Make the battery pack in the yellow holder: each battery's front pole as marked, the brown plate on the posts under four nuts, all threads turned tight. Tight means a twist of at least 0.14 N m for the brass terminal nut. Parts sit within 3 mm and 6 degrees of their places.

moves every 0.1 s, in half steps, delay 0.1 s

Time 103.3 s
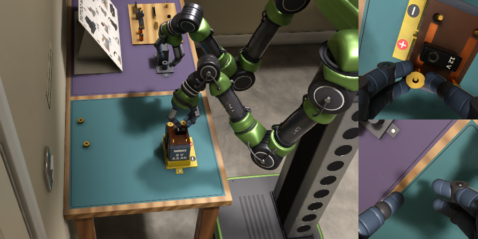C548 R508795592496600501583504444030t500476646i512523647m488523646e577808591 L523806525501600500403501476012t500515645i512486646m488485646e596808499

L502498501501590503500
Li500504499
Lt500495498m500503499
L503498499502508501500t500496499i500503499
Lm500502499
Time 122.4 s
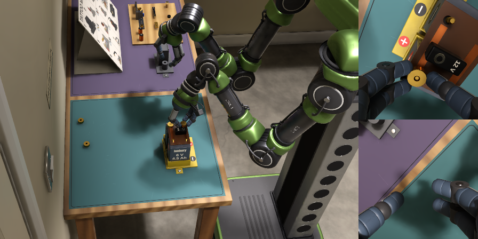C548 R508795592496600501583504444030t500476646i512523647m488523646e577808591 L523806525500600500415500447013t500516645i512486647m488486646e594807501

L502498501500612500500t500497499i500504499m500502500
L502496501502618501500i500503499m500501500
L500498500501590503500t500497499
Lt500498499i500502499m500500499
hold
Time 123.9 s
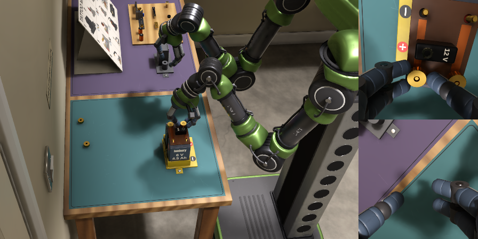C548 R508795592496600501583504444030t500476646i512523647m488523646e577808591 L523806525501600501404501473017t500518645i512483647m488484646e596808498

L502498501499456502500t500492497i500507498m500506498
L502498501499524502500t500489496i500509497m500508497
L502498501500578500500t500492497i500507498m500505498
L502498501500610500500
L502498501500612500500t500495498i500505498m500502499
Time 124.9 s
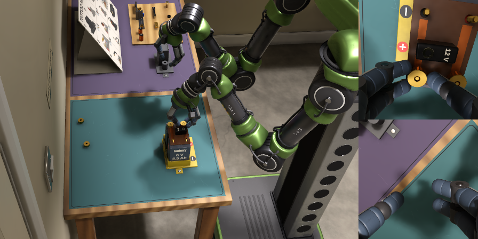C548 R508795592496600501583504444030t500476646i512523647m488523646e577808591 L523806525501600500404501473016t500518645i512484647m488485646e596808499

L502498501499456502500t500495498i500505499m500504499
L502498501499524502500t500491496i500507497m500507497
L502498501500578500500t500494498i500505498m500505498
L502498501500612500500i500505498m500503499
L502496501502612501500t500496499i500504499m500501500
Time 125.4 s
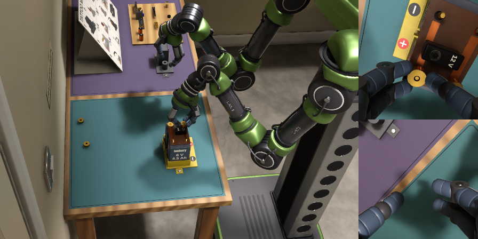C548 R508795592496600501583504444030t500476646i512523647m488523646e577808591 L523806525501600500405501467013t500516645i512485646m488487646e595808500

L503498499501550503500t500499500i500501500
L501498498501474503500t500501500i500499500m500499500
L502498497500408500500t500502500i500498500m500498500
L501498498500380500500t500499500i500501500m500499500
L503498499499408502500t500497499i500503499m500502499
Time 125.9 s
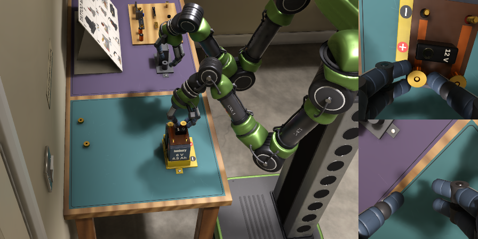C548 R508795592496600501583504444030t500476646i512523647m488523646e577808591 L523806525501600500407501464017t500518645i512484647m488485646e595808500

L502498501499456502500t500493498i500506498m500506498
L503498499499524502500t500489496i500509497m500510497
L502498501500578500500t500492497i500507498m500506498
L502498501500612500500i500506498m500504499
L502498501502612501500t500495499i500504499m500502500
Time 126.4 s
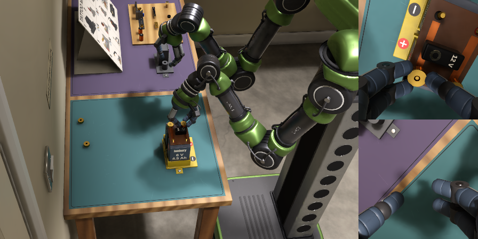C548 R508795592496600501583504444030t500476646i512523647m488523646e577808591 L523806525501600500403501475012t500516645i512486646m488488646e596808499

L501498498501550503500t500498500i500502500m500501500
L501498498501474503500t500501500i500499500m500500499
L502498497499408502500t500502500i500498500m500498500
L502498497500382500500t500498499i500502499m500502499
L503498499499408502500t500499500i500501500m500499501
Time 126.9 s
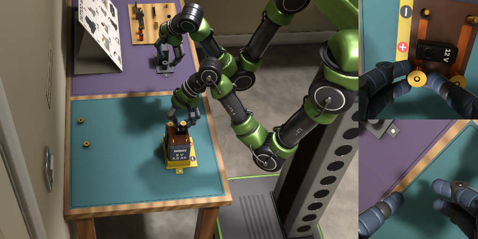C548 R508795592496600501583504444030t500476646i512523647m488523646e577808591 L523806525501600500404501473016t500518645i512484647m488485646e596808499

L502498501499456502500t500495498i500505498m500503499
L502498501499524502500t500491496i500508497m500508497
L502498501500578500500t500492497i500507498m500506498
L502498501500610500500t500495498i500505498m500503499
L502498501502618501500t500493498i500507498m500503499
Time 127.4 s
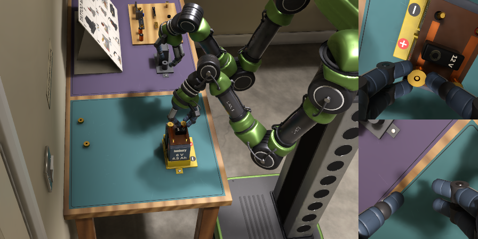C548 R508795592496600501583504444030t500476646i512523647m488523646e577808591 L523806525501600500405501468013t500516644i512486646m488487646e595808500

L502498501501590503500t500492497m500505498
Lt500493498m500504499
hold
L500498500502508501500t500494498m500503499
Li500506498
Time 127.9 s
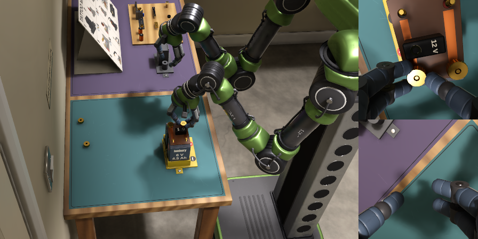C548 R508795592496600501583504444030t500476646i512523647m488523646e577808591 L523806525500600500401500514013t500516644i512485646m488487646e598809496

Lt500495499
hold
L503498499500494500500t500496499i500505498m500503499
L503498499500460500500t500499499i500502499m500501499
L503498499500420500500t500501500i500499500m500499500
L504498498500386500500t500502500i500498500m500498500
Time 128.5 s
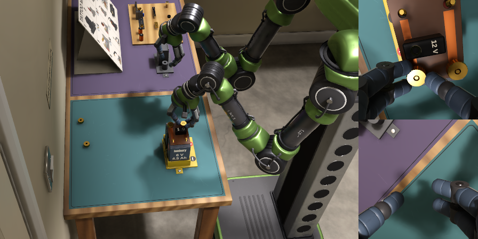C548 R508795592496600501583504444030t500476646i512523647m488523646e577808591 L523806525500600500400500510013t500516645i512485646m488486646e598809497

L504498498499372502500t500500501i500501500m500500501
L503498499499406502500t500496499i500504499m500503500
L502498501499456502500t500492497i500507498m500506498
L500498500500524500500
L502498501500578500500t500495498i500504499m500502499
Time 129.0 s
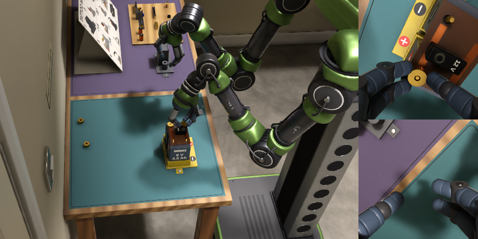C548 R508795592496600501583504444030t500476646i512523647m488523646e577808591 L523806525500600500415500447014t500517645i512486646m488486646e594807501

L502498501500610500500
L502498501499612502500t500496499
L501498498501550503500t500499500i500501500m500501500
L501498498501474503500t500501500i500499500m500499500
L502498497502408501500t500502500i500498500m500498500
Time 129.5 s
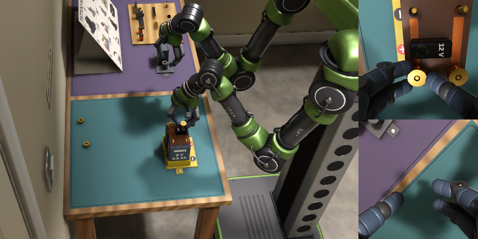C548 R508795592496600501583504444030t500476646i512523647m488523646e577808591 L523806525501600500400501500014t500517645i512485647m488487646e597809497

L501498498500380500500t500499501i500501500m500499501
L503498499499406502500t500497499i500503499m500502499
L502498501499456502500t500492497i500507498m500506498
L502498501499524502500t500490496i500509497m500509497
L502498501500578500500t500494498i500506498m500505499
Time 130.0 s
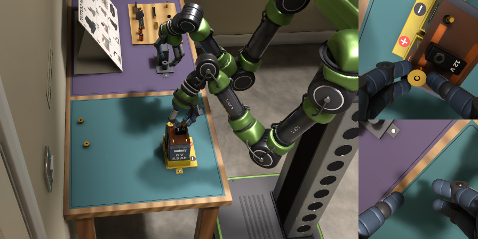C548 R508795592496600501583504444030t500476646i512523647m488523646e577808591 L523806525500600500415500447014t500516645i512485646m488486646e594807501

L502498501500612500500m500503499
L502498501500612500500t500496499i500504499m500501500
L501498498501550503500t500498500i500501500m500501500
L501498498501472503500t500501500i500499500m500499500
L502498497501408503500t500502500i500498500m500498500
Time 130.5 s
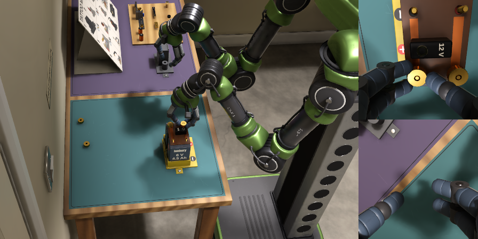C548 R508795592496600501583504444030t500476646i512523647m488523646e577808591 L523806525501600500400501500013t500517645i512485647m488487646e597809497

L503498499499380502500t500498499i500502499m500502499
L503498499499408502500t500499500i500501500m500501500
L502498501499456502500t500495499i500504499m500504499
L501498498500524500500t500491497i500507498m500507498
L503498499500578500500t500489496i500510497m500508497
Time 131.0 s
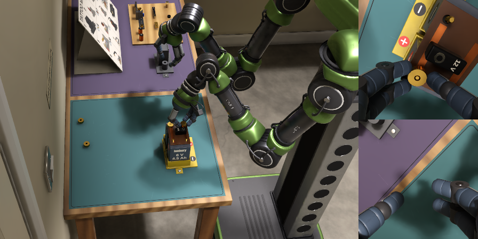C548 R508795592496600501583504444030t500476646i512523647m488523646e577808591 L523806525500600500415500447015t500517645i512485647m488486646e594807501

L503498499500610500500t500491497i500508497m500506498
L502498501502612501500t500494498i500506498m500504499
L500498500501550503500t500498500i500502500m500501500
L501498498501474503500t500501500i500499500m500499500
L501498498499410502500t500502500i500498500m500498500
